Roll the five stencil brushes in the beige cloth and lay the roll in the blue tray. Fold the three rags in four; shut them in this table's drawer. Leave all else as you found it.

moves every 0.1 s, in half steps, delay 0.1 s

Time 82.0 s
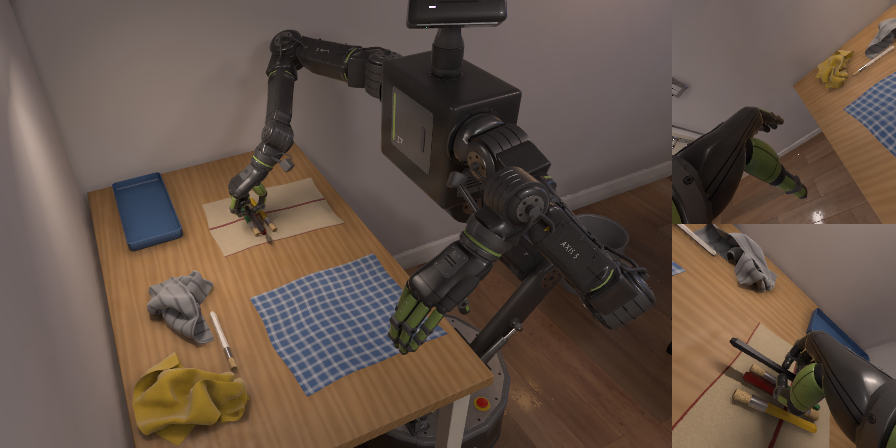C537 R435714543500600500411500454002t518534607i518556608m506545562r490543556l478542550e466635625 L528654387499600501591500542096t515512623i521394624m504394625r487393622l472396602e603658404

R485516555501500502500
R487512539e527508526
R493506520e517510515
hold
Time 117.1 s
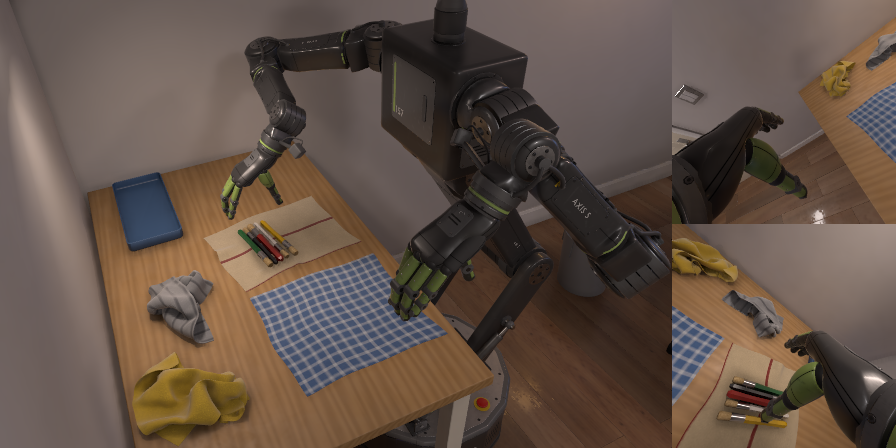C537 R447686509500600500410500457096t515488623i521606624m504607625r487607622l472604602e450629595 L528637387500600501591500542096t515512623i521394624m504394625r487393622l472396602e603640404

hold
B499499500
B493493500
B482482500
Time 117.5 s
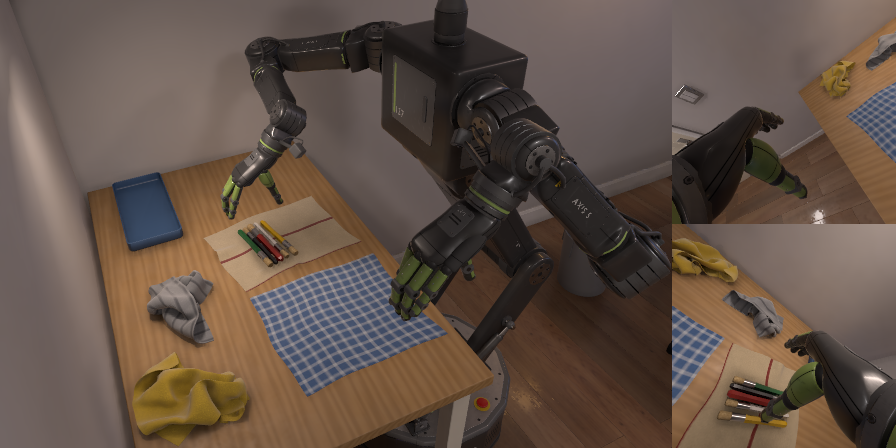C537 R447686509500600500410500457096t515488623i521606624m504607625r487607622l472604602e450629595 L528636387500600501591500542096t515512623i521394624m504394625r487393622l472396602e603640404

L504492511 B471472500
B464464500
B461462499
B463464499
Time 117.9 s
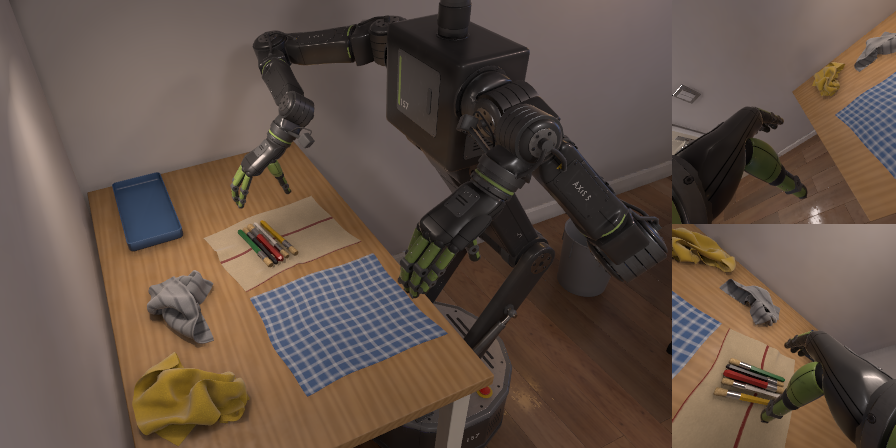C537 R453685527500600500409500458096t515488623i521606624m504607625r487607622l472604602e458629616 L534636405499600501591500542096t515512623i521394624m504394625r487393622l472396602e611640424

B470471500
B481481500
B493492500
hold
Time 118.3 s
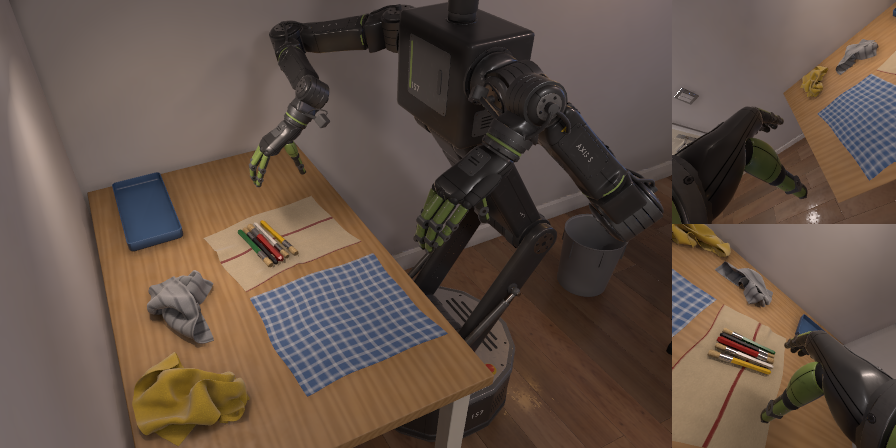C537 R459685543500600500409499458096t515488623i521606624m504607625r487607622l472604602e462629627 L540635421499600500591501541096t515512623i521394624m504394625r487393622l472396602e615640436

hold
hold
hold
hold
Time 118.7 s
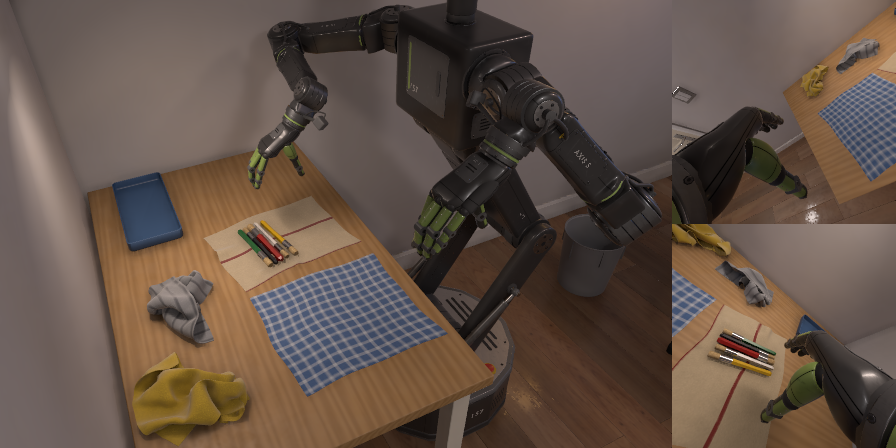C537 R458686540500600501409500458096t515488623i521606624m504607625r487607622l472604602e462629626 L539637418500600501591500542096t515512623i521394624m504394625r487393622l472396602e615640435

hold
hold
hold
hold
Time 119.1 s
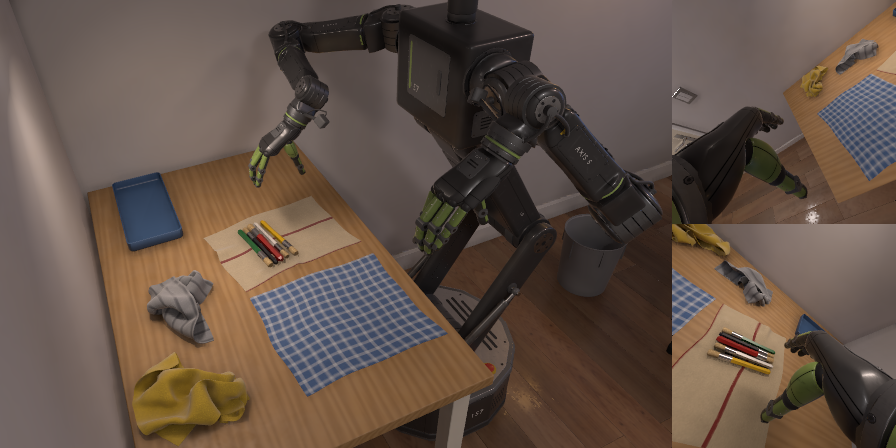C537 R458686541500600500409500458096t515488623i521606624m504607625r487607622l472604602e462629626 L539636419499600501591500542096t515512623i521394624m504394625r487393622l472396602e615640435

hold
R503498503499500498500
R505502502498502494500
R509506501496504491500
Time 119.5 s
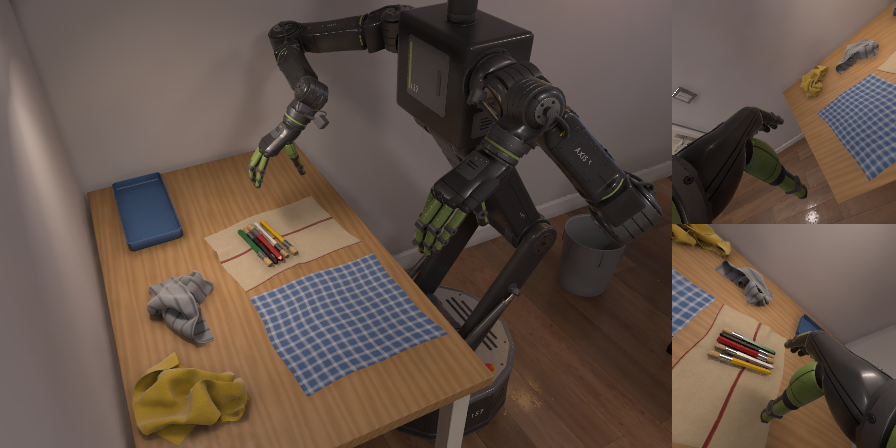C537 R459686541501600500409501458096t515488623i521606624m504607625r487607622l472604602e462629627 L539636419499600501591500542096t515512623i521394624m504394625r487393622l472396602e615640435

R514510497495504487500
R521512494495506481500e499502498
R525512492492508475500
R531512490490510469500e501502502
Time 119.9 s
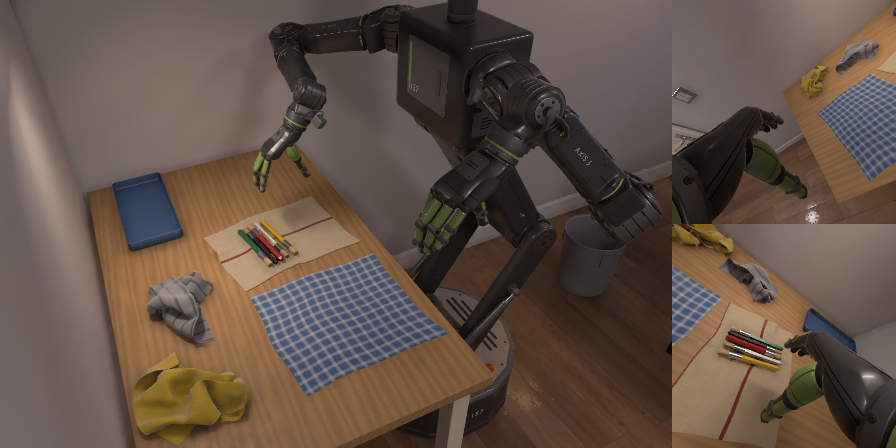C537 R462688540510599497408509461096t515488623i521606624m504607625r487607622l472604602e462630626 L539636419500600501591500542096t515512623i521394624m504394625r487393622l472396602e615640435

R535514491488514464500e501502504
R538510487487518460500e502504499
R540506482485520456500e503508501
R544502476485524450500e503512501
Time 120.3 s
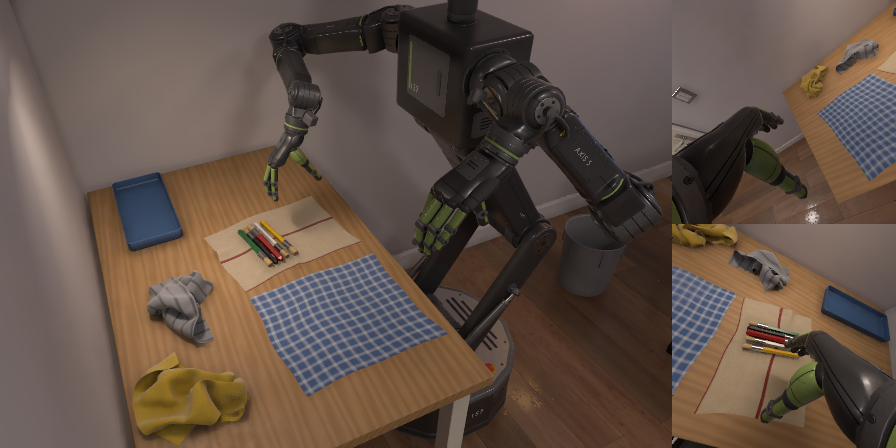C537 R471691536538591485410532470096t515488623i521606624m504607625r487607622l472604602e462631627 L539636419499600501591500542096t515512623i521394624m504394625r487393622l472396602e615640435

R546496474483528446500e503510501
R541486469482532443500e503508501
R537476464480536439500e503508503
R530468461481540434500e503510503
